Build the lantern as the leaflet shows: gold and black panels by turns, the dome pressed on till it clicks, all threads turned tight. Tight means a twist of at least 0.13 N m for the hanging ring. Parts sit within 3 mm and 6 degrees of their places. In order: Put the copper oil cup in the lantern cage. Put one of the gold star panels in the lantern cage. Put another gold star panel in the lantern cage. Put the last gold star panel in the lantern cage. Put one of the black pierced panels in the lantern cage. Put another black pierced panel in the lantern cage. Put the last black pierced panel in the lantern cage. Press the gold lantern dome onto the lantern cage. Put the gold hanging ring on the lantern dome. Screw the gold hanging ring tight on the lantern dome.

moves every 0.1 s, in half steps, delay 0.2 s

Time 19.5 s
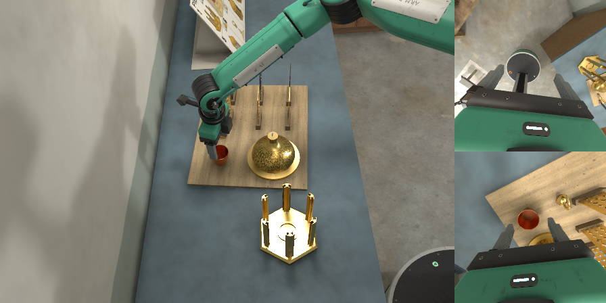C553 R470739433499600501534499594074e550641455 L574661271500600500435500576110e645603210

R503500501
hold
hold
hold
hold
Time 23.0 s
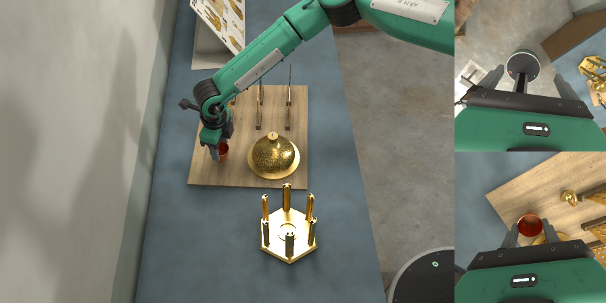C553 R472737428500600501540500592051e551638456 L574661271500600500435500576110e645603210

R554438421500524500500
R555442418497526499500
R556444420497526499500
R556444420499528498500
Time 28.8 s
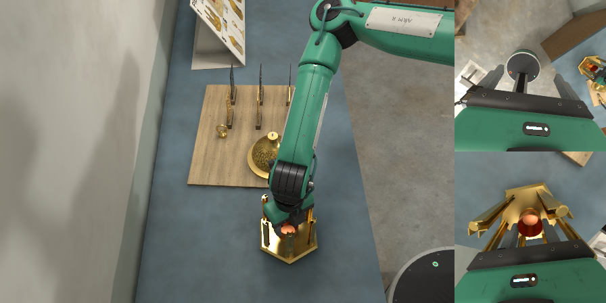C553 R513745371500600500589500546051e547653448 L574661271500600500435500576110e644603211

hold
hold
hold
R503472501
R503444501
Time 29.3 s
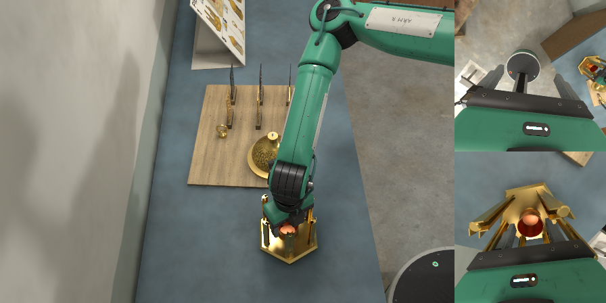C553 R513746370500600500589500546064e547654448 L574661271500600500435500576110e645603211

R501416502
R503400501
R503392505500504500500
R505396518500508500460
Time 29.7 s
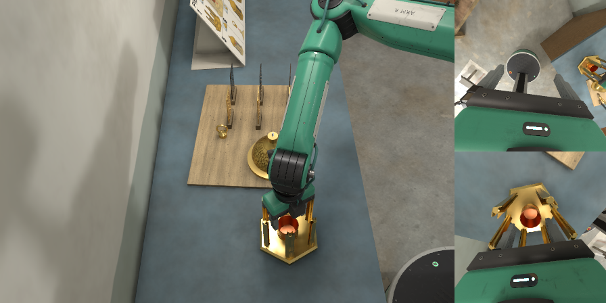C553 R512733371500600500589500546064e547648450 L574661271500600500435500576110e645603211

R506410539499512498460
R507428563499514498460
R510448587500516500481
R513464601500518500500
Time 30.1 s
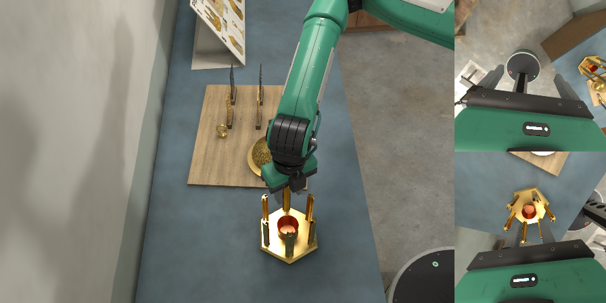C553 R513711378500600500592500539021e553630458 L574661271500600500435500576110e645603211

R512482608500520500500
R513494610502520499500e558418522
R513502610502520499500e553434516
R511506611500520500500e548444512
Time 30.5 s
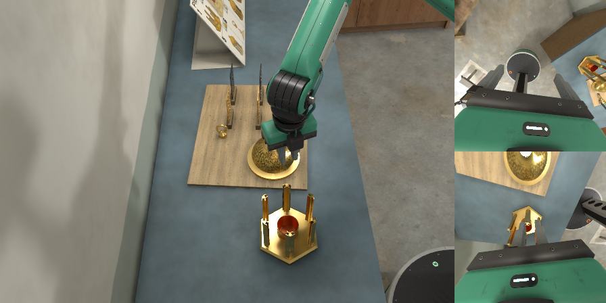C553 R516707401500600500597500525020e566607465 L575661271500600500435500576110e645603210

R511510611500520500500e546454511
R513512610500520500500
R513512610500520500500
R513512610502520499500
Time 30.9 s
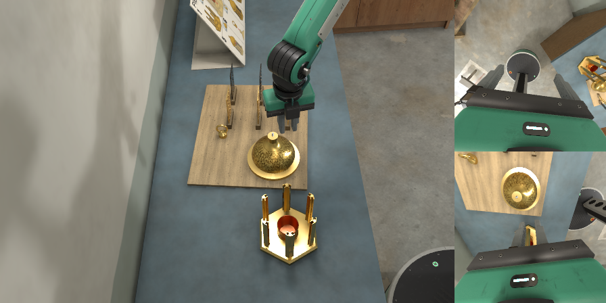C553 R517709421500600500599500512020e575598467 L574661271500600500435500576110e645603210

R513512610502520499500
R511512606500518500500
R512512604501516502500
R512514590501514502500
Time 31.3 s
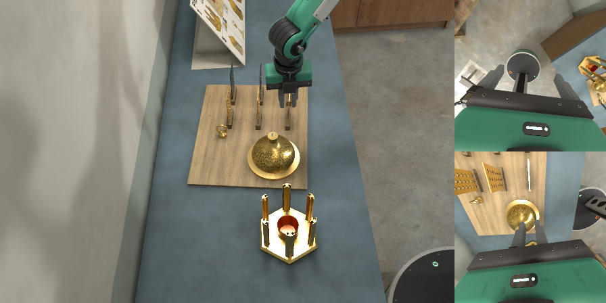C553 R520712445501600500600499498020e582593468 L574661271500600500435500576110e645603210

R509514567502510499500
R505514542502506499500
R503516519
R504516507
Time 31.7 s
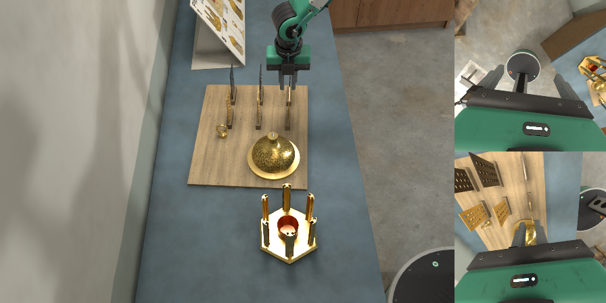C553 R521715462500600500599500489020e585593470 L574661271500600500435500576110e645603210

R504512498
R504506498
R504502500
R504500500
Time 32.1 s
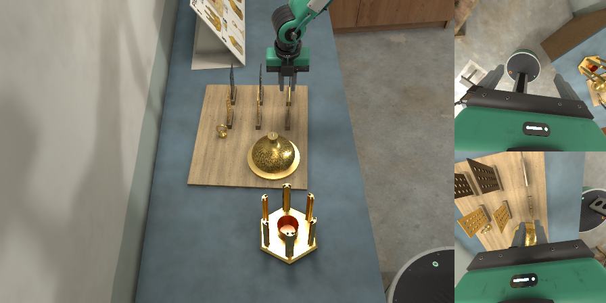C553 R521718464500600500599500488020e584595470 L574661271500600500435500576110e645603210

hold
hold
hold
R505516502498502501500
R508532503498504501500e487526505
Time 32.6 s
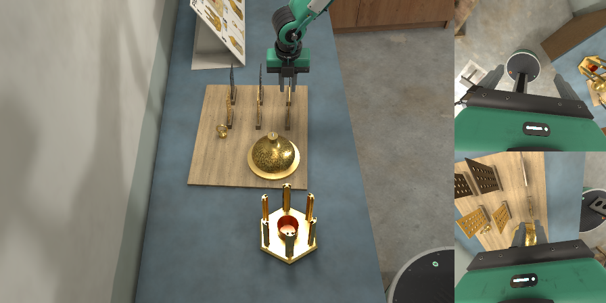C553 R521719464500600500599500488020e584595470 L574661271500600500435500576110e645603210

R507538501
R504532500
R503524501
R504518498
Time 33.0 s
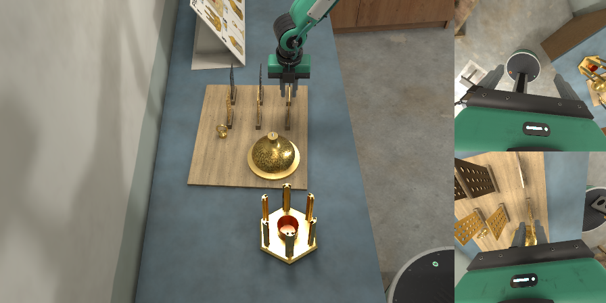C553 R522726464500600499599500486020e582599470 L574661271500600500435500576110e645603210

hold
R503500501
hold
R503498501500500500480
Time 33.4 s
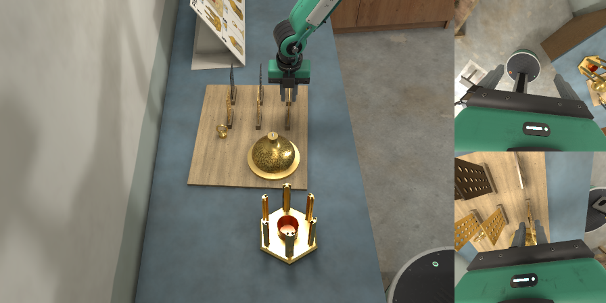C553 R522729464500600499599500486020e579601470 L574661271500600500435500576110e645603210

hold
hold
hold
hold
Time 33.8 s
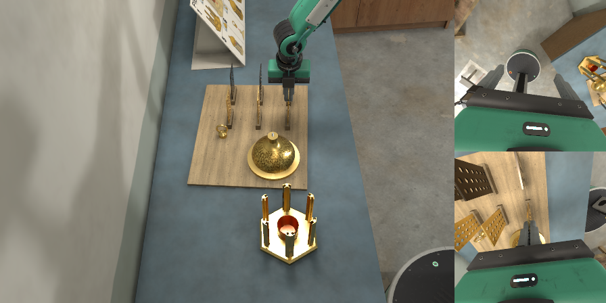C553 R522729464500600499599500486002e579601470 L574661271500600500435500576110e645603210

hold
R504474498
R504450498
R503424496500508500500
R503408492501516502500
R500398482500522500500
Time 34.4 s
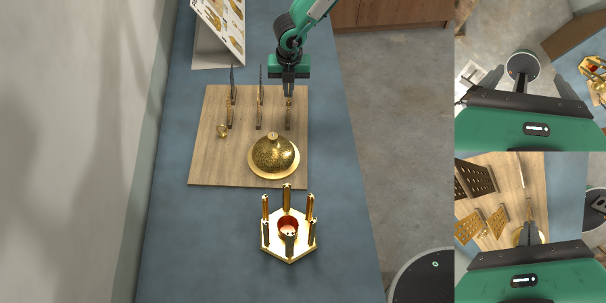C553 R522723464500600499599500486002e582598470 L574661271500600500435500576110e645603210

R495396469500526500500
R491400451500528500500e527456487
R490412436498528501500
R487426421498530501500
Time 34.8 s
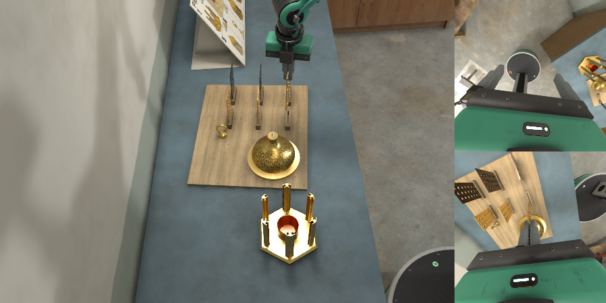C553 R521701459500600500595500469002e590586468 L574661271500600500435500576110e645603210

R486440411500530500500
R484454401500530500500
R483468394500532500500
R483480390498532501500
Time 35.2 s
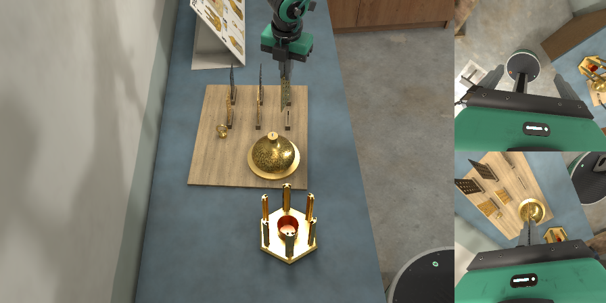C553 R518687441500600500586501449002e591578464 L574661271500600500435500576110e645603210

R484488392498532501500
R484494392498532501500
R482500393500530500500
R484502392500528500500
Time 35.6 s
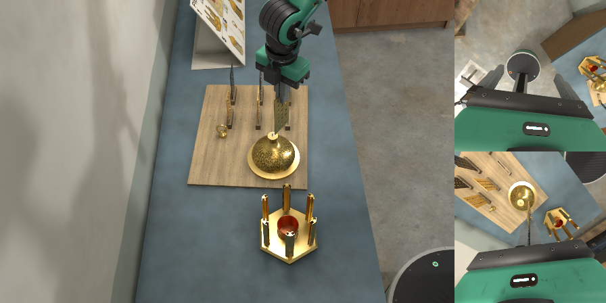C553 R513683418500600501572501430002e581576457 L574661271500600500435500576110e644603211

R483504394498528501500
R483508399498526501500e430522459
R485516409498522501500
R493522437498516501500
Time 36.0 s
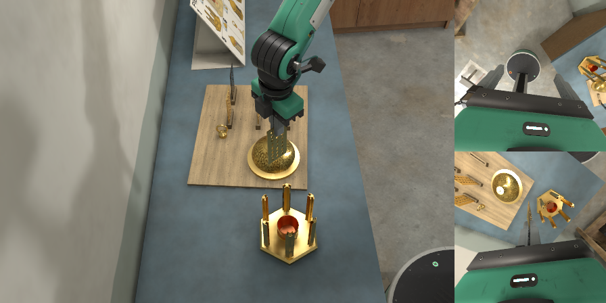C553 R508685395500600501556501417002e567579450 L574661271500600500435500576110e645603211

R497526463498512501500
R500522487
R501518497
R503510501
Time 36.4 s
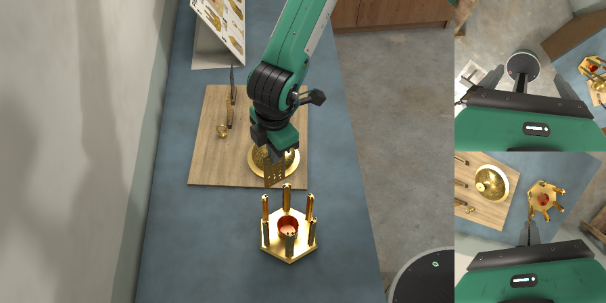C553 R506691383500600501546500411002e555583443 L574661271500600500435500576110e645603211

R503506501
R504502500
hold
R504498500
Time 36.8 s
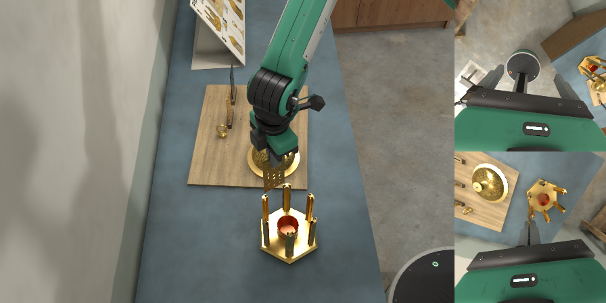C553 R506693383500600500546500411002e554584443 L574661271500600500435500576110e645603211

hold
hold
R503496501
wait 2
R504498500
R505504497
R505508497
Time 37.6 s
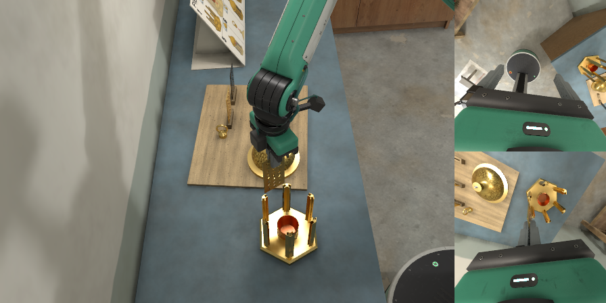C553 R506693383500600500546500411002e554585443 L574661271500600500435500576110e645603211

R504508500
R504506500
R504508500
R504508500
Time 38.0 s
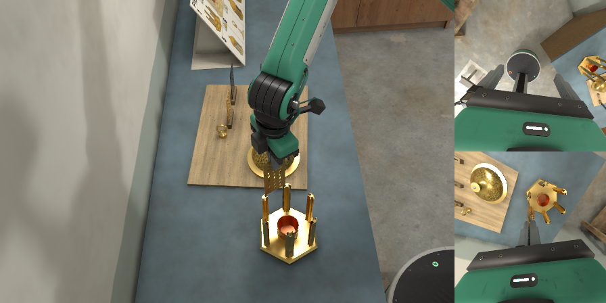C553 R506695383500600500546500411002e553585442 L574661271500600500435500576110e645603211

R503506501
R503504501
hold
R504498500
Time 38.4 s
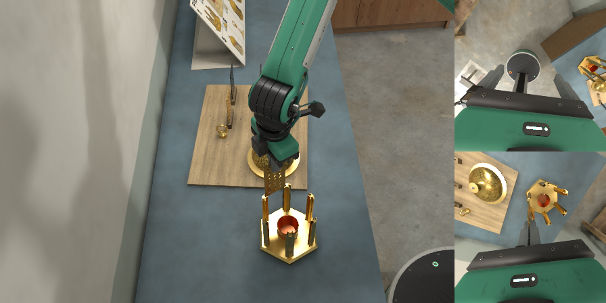C553 R506697383500600500546500411002e552587442 L574661271500600500435500576110e645603211

hold
hold
R504518500
R504544500
R503568501
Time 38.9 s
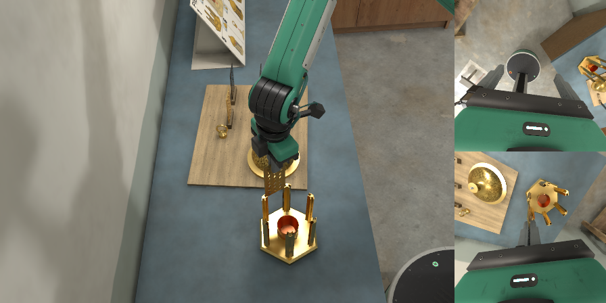C553 R506698383500600500546500411002e551588442 L574661271500600500435500576110e645603211

R501580502
R503582501
R503574501e466546481
R503556501
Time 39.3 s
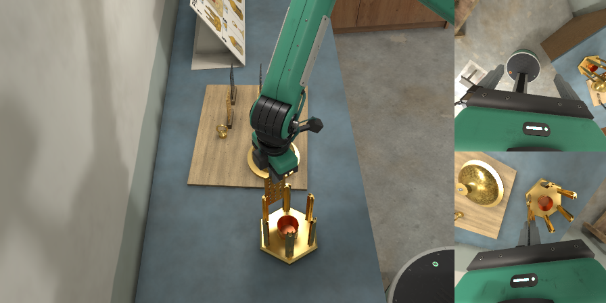C553 R506714383500600500547500411002e544598440 L574661271500600500435500576110e645603211

R503538501501500502500
R503524501
R504518503501500502518
R503508501
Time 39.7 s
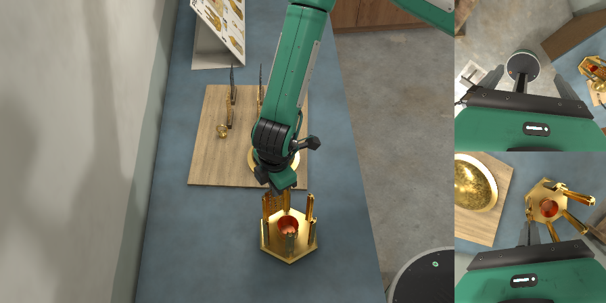C553 R506725383500600501547500412002e541603437 L574661271500600500435500576110e645603211

R503500501500500500500
hold
hold
hold
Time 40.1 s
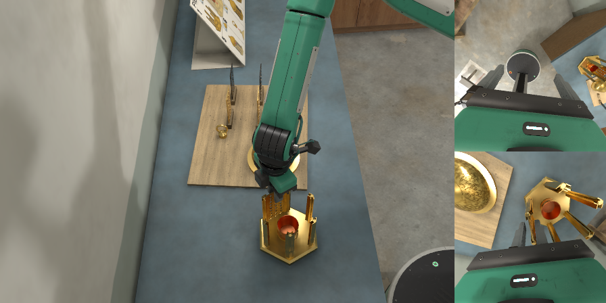C553 R506728383500600501547501412020e539604436 L574661271500600500435500576110e645603211

R504472500
R503446501500498500500
R503428510500492500500
R503426523500486500500
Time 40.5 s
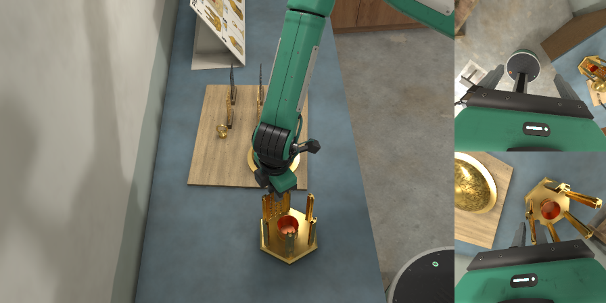C553 R506724383500600501547501412020e542601438 L574661271500600500435500576110e645603211

R501434551500478500500
R498450577500472500500
R495468597500470500500
R493482606501468502500
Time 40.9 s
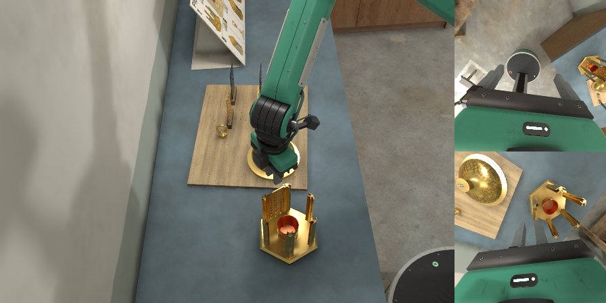C553 R506712388500600500555500417020e549595444 L574661271500600500435500576110e645603210

R493494611503464501500
R493500611502464499500
R495504610502464499500
R495504610500462500500
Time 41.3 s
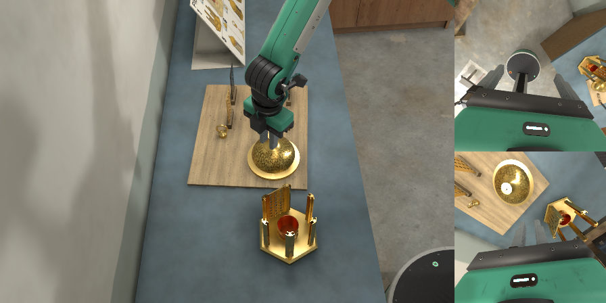C553 R504707413499600500576501435020e561589453 L574661271500600500435500576110e645603210

R494504608501464502500
R493506611501464502500
R493506611502464499500
R494506608502466499500
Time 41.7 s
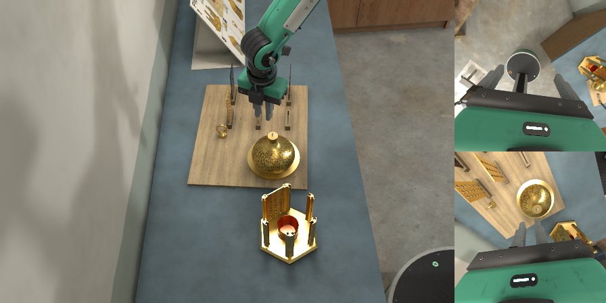C553 R502709437499600499590501457020e568590459 L574661271500600500435500576110e645603210

R495512601500470500500
R495518592501474502500
R497526564501480502500
R500528536503486501500
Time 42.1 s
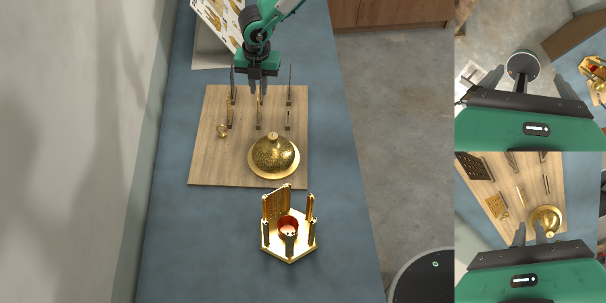C553 R501711457500600499597500476020e571594462 L574661271500600500435500576110e645603210

R503524514
R503518505
R503512501500500500500
R504506500
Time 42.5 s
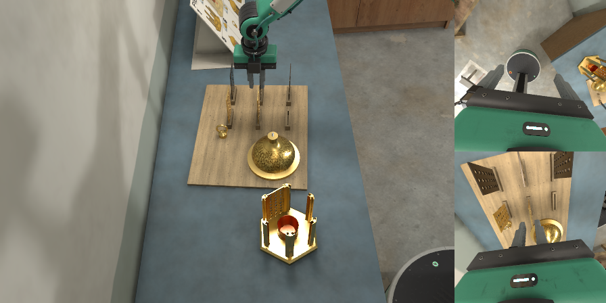C553 R500717467499600500599500487020e570599464 L574661271500600500435500576110e645603210

R504502498
hold
R502498499
hold
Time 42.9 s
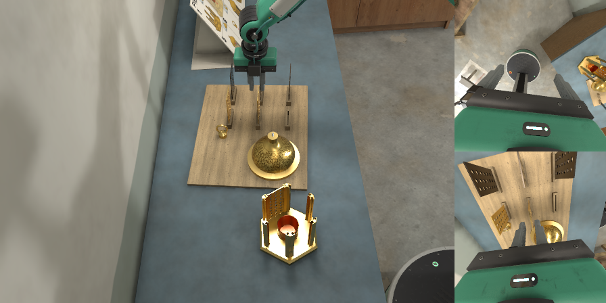C553 R500719467500600500599500487020e569601464 L574661271500600500435500576110e645603210

hold
R504498500
R504500500
R502516499
R501532497
R502536499
